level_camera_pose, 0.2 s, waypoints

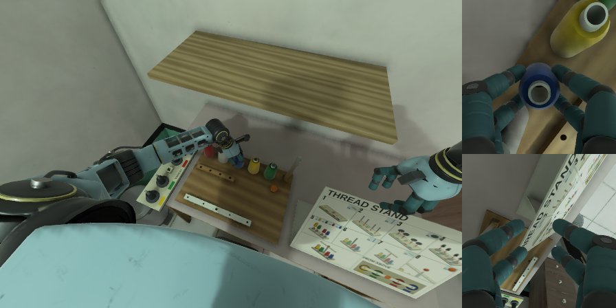R 380 396 131, 0 100 -1, 11 -1 -99, 29, tips 19 -23 131, 19 23 131, -19 23 131, -19 -23 131. L 32 651 390, 37 93 8, 22 0 -98, 26, tips 19 21 131, 19 -22 131, -19 -21 131, -19 21 131. Base. Head 18 58. Camera 730, 0 85 53, 100 0 0
R595599283500600499511499401029t500500500i500500500m500500500r500500500 L508663348537593508522500402026t500500500i500500500m500500500r500500500 B500500500 E500500

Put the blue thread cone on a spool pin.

R595599283500600499511499401030 L508661348537593508522500402011t500493499i500512497m500513496r500488496 E499500
